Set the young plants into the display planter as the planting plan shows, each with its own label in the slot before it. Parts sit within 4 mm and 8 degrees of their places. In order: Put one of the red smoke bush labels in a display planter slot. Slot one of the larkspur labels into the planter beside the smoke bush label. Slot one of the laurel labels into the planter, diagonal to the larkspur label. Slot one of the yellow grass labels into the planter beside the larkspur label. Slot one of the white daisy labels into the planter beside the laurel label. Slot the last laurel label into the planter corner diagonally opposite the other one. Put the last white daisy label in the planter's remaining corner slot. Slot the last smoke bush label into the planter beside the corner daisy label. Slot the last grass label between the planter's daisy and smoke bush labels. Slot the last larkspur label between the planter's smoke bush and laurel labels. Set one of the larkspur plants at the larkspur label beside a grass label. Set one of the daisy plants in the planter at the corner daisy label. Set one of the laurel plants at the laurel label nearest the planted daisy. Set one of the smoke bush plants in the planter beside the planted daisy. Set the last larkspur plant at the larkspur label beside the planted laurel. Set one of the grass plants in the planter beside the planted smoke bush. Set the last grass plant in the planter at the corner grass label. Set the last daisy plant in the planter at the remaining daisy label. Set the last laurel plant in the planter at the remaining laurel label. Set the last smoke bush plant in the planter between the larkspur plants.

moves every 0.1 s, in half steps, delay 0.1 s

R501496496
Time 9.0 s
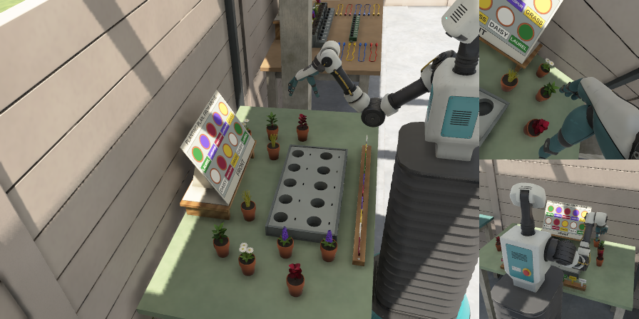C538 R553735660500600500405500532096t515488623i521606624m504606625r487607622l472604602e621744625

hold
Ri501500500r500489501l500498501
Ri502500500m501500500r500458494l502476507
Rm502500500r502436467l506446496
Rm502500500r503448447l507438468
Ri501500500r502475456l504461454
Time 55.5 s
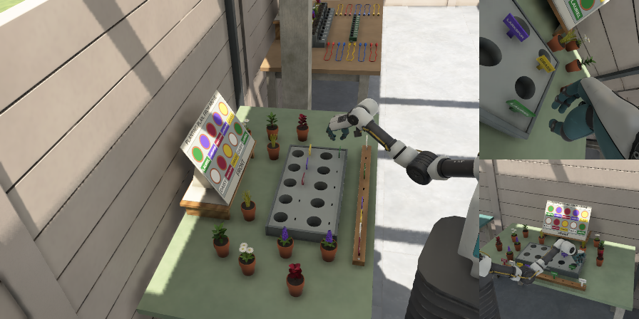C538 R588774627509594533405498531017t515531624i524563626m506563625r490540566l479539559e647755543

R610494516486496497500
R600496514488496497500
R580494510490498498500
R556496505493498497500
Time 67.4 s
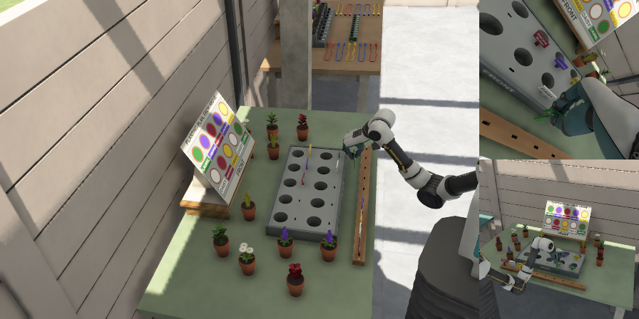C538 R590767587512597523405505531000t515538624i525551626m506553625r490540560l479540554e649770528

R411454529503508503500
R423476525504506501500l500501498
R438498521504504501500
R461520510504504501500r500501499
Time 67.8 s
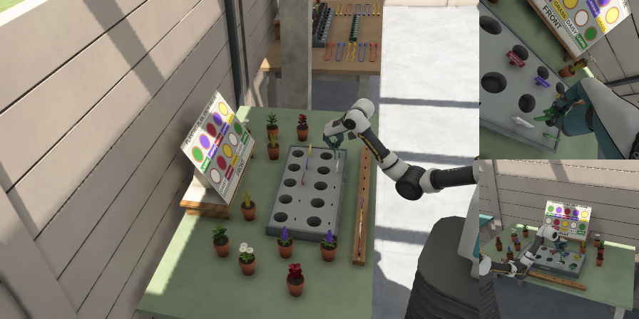C538 R572759594512597523407503536000t515538624i525551626m506553625r490541558l479540552e630758528

R481528505501504503500
R494524500
Rr499501499l500501499
R501500498502500501500
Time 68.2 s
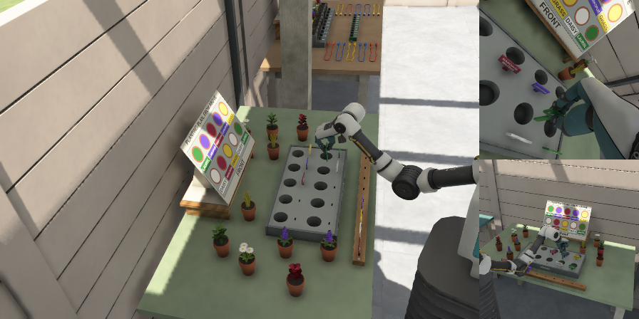C538 R566764596512597523408502538000t515538624i525551626m506553625r490542557l478541551e627757526

R501496498
hold
B499502501
B495509504
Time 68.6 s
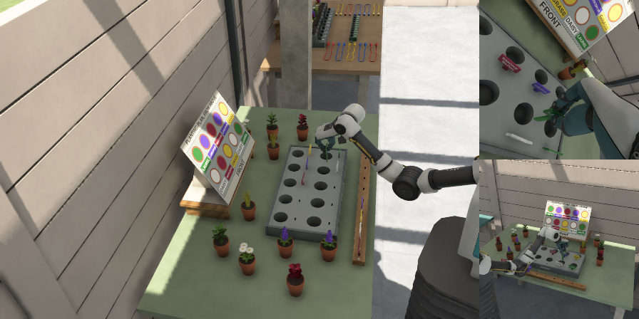C538 R566764596511597523408502538000t515538624i525551626m506553625r490542556l478542551e628757526

B489518509
B482526514
B477534518
B474540521
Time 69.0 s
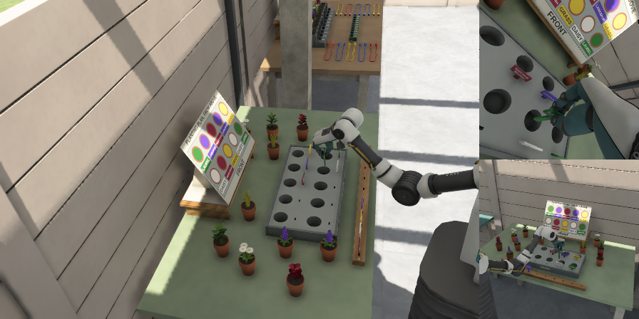C538 R562765586511597523407502536000t515538624i525551626m506553625r490542556l478542551e625757517

B472543522
B470545524
B470545524
B473542522
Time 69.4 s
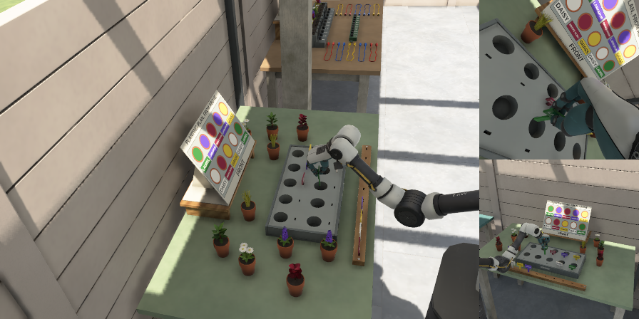C538 R552764556509597524404502529000t515538624i525551626m506553625r490542556l478542551e619757492

B475538520
Ri496488494r500501500 B479532517
B484524513
B490516508
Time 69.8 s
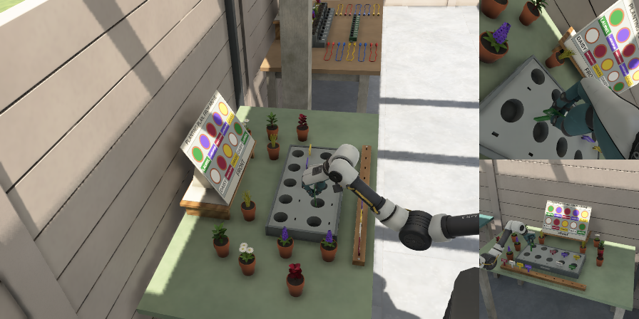C538 R544764529508596525403502523000t515538624i525551626m506553625r490543556l478542551e616757470

B495508504
hold
hold
hold
